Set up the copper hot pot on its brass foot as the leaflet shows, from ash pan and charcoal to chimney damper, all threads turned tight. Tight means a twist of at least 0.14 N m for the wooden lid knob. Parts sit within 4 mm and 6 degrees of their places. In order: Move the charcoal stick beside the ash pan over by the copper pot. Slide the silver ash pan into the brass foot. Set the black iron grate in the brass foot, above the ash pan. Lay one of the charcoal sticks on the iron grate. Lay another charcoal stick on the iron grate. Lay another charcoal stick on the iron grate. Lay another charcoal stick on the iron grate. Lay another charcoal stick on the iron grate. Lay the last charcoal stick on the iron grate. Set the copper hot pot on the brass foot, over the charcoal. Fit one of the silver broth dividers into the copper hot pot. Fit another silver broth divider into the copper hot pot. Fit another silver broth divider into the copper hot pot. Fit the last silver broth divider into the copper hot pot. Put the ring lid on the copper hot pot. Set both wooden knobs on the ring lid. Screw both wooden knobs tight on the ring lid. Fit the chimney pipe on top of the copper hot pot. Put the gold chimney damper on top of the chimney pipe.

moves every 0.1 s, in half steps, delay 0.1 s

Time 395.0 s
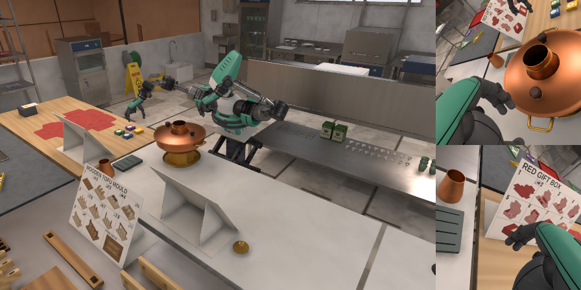C529 R371688675501600501410501457078t515500624i524593626m506593625r490540566l479539559e412658766 L492658624499600500600501497042t515482624i524425625m506424625r490460566l479460559e588653619

R434512513499482501500 L531476488499462499500
R434512513499480501500 L531476488500462497500e520484517
R432512515499480501500 L530474487501462499500
R431514513499480501500e497504492 L531474488500462500500
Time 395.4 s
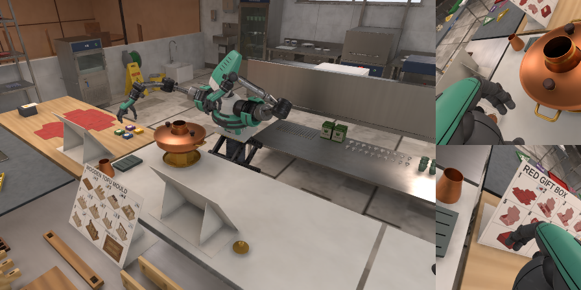C529 R357691677501600500417501445078t515500624i524593626m506593625r490540566l479539559e411661767 L498654621500600500597500525042t515482624i524425625m506424625r490460566l479460559e592651622

R431512513499482501500 L531476488500464500500e509496506
R434512513499482501500 L531476488500464500500e504500501
R439514513500482500500 L531478486500462500500
R445512510500484500500 L530478487499464499500
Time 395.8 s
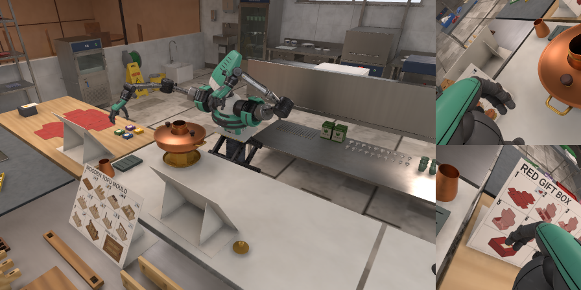C529 R341695680501600500426501433078t515500624i524593626m506593625r490540566l479539559e409662762 L505648618499600500585501552042t515482624i524425625m506424625r490460566l479460559e595650624

R456508507499488501500 L524480490500470497500
R469504506499490501500 L518484493501478499500
R483502503 L511492497500488500500
hold
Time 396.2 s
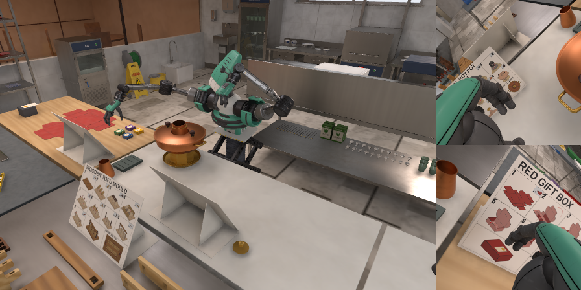C529 R334696682501600500431500428078t515500624i524593626m506593625r490540566l479539559e408664758 L509645617499600500575500566042t515482624i524425625m506424625r490460566l479460559e595649625

L500500500
hold
R501496501 L499498501
R501484501e496516499 L501486504e480508483
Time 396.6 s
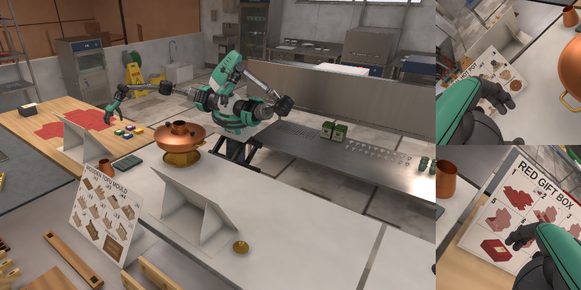C529 R334696682501600500431500428078t515500624i524593626m506593625r490540566l479539559e408664758 L509645617499600500575501566042t515482624i524425625m506424625r490460566l479460559e595648625

R501464501499500501500e494524492 L504468507e462510468
R500452503e497518483 L501454504e450504465
R500452503e501506473 L501454501e449498472
R501468501e504506467 L499468499e452502478
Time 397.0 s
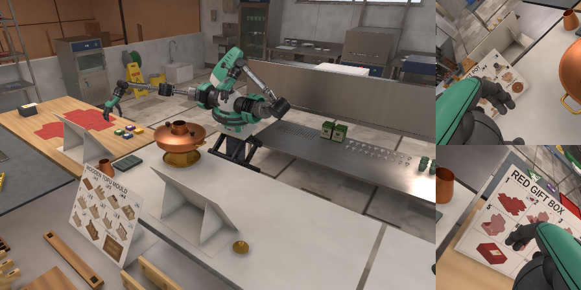C529 R334688682500600499431499428078t515500624i524593626m506593625r490540566l479539559e408666756 L510638617499600500575501566042t515482624i524425625m506424625r490460566l479460559e589649620

R500488497501500499500e504516467 L496484496e459510482
R499502496e503520475 L496498496e473512490
L497506497
R499498499
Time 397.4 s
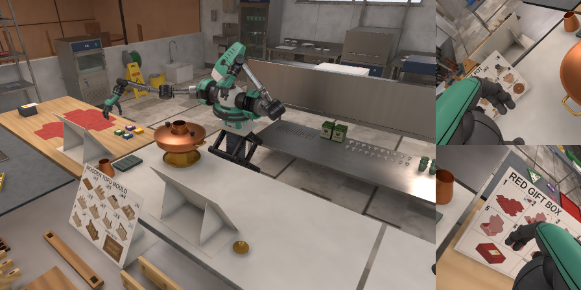C529 R334686682501600500431500428078t515500624i524593626m506593625r490540566l479539559e409669750 L509635617499600500575501566042t515482624i524425625m506424626r490460566l479460559e581651617

hold
hold
L501498501 B502498505
B508494518
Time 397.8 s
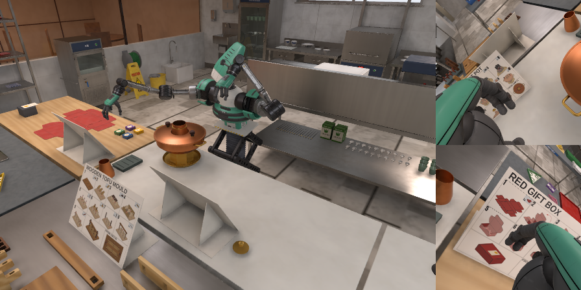C529 R334686682500600500431500428078t515500624i524593626m506593625r490540566l479539559e408670750 L509635617499600500575501566042t515482624i524425625m506424626r490460566l479460559e580651616

B517489535
B524485551
L493502493501500499500 B530481562
B533479569
